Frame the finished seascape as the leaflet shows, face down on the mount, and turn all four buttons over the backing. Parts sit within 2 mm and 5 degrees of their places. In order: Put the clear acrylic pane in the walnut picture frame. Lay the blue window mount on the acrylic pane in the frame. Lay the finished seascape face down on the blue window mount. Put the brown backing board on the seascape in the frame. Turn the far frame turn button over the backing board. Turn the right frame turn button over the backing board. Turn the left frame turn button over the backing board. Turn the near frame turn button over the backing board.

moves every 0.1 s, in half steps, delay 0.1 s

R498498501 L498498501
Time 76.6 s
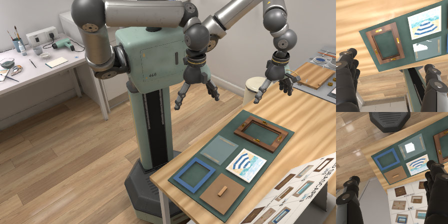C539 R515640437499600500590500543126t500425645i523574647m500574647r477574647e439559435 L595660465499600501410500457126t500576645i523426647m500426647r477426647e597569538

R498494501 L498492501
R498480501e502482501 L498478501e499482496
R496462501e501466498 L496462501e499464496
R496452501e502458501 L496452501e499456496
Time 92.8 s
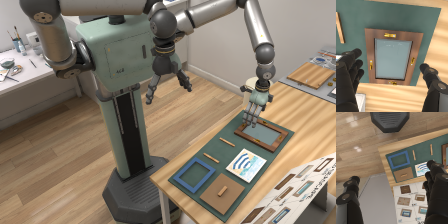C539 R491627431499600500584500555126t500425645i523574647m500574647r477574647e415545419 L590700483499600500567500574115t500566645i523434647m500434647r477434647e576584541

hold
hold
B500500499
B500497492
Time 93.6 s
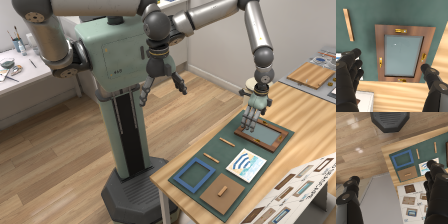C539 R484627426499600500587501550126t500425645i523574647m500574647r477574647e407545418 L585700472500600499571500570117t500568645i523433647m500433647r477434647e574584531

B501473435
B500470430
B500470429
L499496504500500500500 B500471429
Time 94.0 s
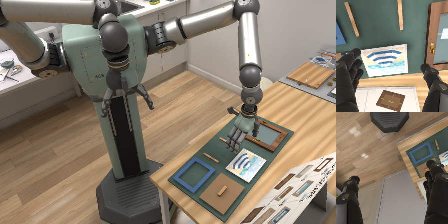C539 R454627411499600501595500532126t500425645i523574647m500574647r477574647e378545419 L563700436500600500584500555117t500568645i523433647m500433647r477434647e564584498

B500473433
B501475440
B501480451
B501484461
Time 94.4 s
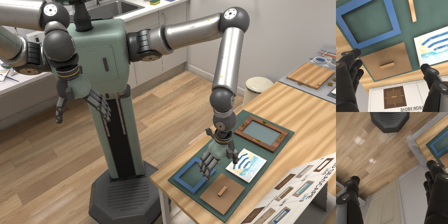C539 R422627404500600501599500512126t500425645i523574647m500574647r477574647e350545427 L534700406500600500593500537117t500568645i523433647m500433647r477434647e548584466

B500489474
B500496490
hold
hold
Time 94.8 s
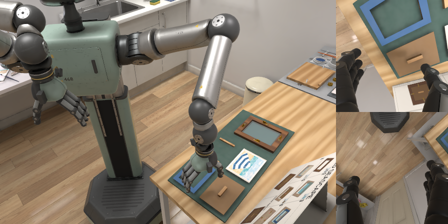C539 R408627402500600501600500504126t500425645i523574647m500574647r477574647e338545431 L520700395501600500596499529117t500568645i523433647m500433647r477434647e539584453

hold
L496498501
hold
hold
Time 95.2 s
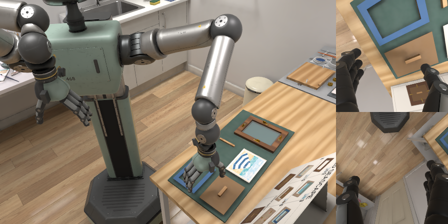C539 R410627402499600501600501504126t500425645i523574647m500574647r477574647e339545431 L521700396500600500596500529117t500568645i523433647m500433647r477434647e539584454

hold
hold
hold
L498500508500506500500
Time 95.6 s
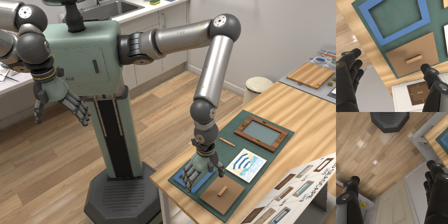C539 R409627402500600501600500504126t500425645i523574647m500574647r477574647e339545431 L521700396500600500596500529117t500568645i523433647m500433647r477434647e539584454

L497502516500514500500
L498506529500524500500
L500510542500536500500
L502512551500546500500
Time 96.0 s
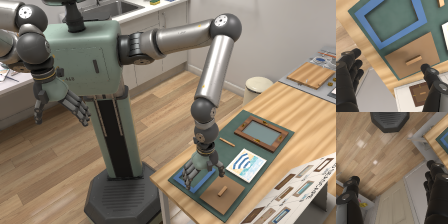C539 R409627402500600501600500504126t500425645i523574647m500574647r477574647e338545431 L521701399500600500598500519117t500568645i523433647m500433647r477434647e540584456

L500516556500552500500
L499516558500554500500
L500516556500552500500
L500516556502552501500
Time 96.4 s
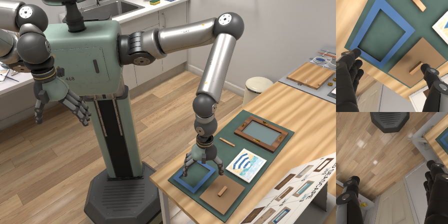C539 R409627403500600501600500504126t500425645i523574647m500574647r477574647e339545431 L521705411499600500598501480117t500568645i523433647m500433647r477434647e544586465

L501516559502552501500
L501514554500548500500
L500512544500542500500
L500508534502530501500
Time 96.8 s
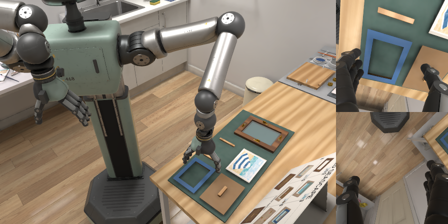C539 R409627402500600501600500504126t500425645i523574647m500574647r477574647e338545431 L521709422498600501583502445117t500568645i523433647m500433647r477434647e547588473

L500504521502518501500
L499500510500508500500
hold
hold
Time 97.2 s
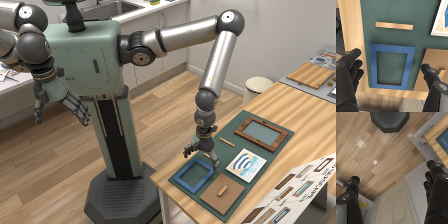C539 R409627402500600501600500504126t500425645i523574647m500574647r477574647e339545431 L521711427498600502573503432117t500568645i523433647m500433647r477434647e547588475

hold
L497502503
L497508503
L496516501
L496524501500500500500
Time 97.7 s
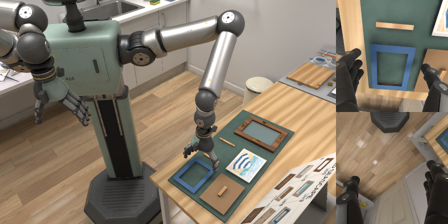C539 R409627402500600501600500504126t500425645i523574647m500574647r477574647e339545431 L521712427498600502573503432117t500568645i523433647m500433647r477434647e547588475

L495530503
L495532503
L495528503500500500500
L497518503
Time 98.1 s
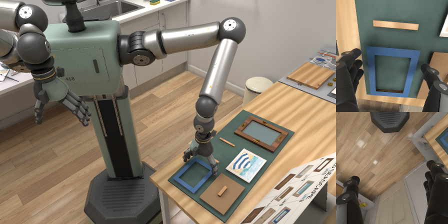C539 R409627402500600501600500504126t500425645i523574647m500574647r477574647e339545431 L521718427498600502574503432117t500568645i523433647m500433647r477434647e549595473

L498510501
L498506501t500498500i500501500m500501500r500501500
Lt500494500i500504500m500504500r500504500
Lt500494500r500504500
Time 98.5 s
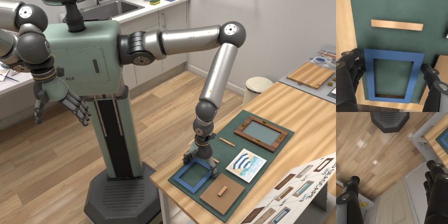C539 R409627403500600501600500504126t500425645i523574647m500574647r477574647e339545431 L521721427498600502574503432117t500568645i523433647m500433647r477434647e549597472

Li500504500m500504500r500504500
Li500504500m500504500r500504500
Li500504500m500504500r500504500
Lt500494501i500504500m500504500r500504500
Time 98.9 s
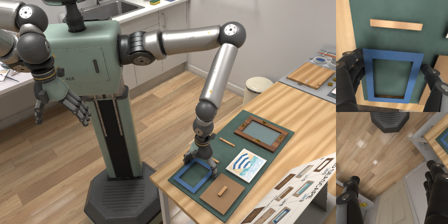C539 R409627402499600501600500504126t500425645i523574647m500574647r477574647e339545431 L521721427499600502574502432112t500567644i523437647m500438647r477438647e549597472

Lt500493501i500504500m500505500r500505500
Li500505500m500505500
Lt500498501i500505500m500505500r500499500
Li500505500m500499500r500499500
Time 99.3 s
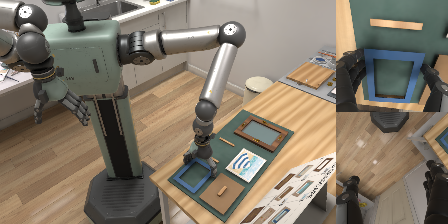C539 R409627403500600501600500504126t500425645i523574647m500574647r477574647e339545431 L521721427498600502574503432107t500567644i523441647m500442646r477442647e549597472

Lt500495501i500501500m500501500r500501500
Lt500491502i500501500m500502500r500504500
Lt500490503i500502501m500504501
Lt500490502i500504501m500505501r500504501
L497496503t500490502
L497490503r500504501
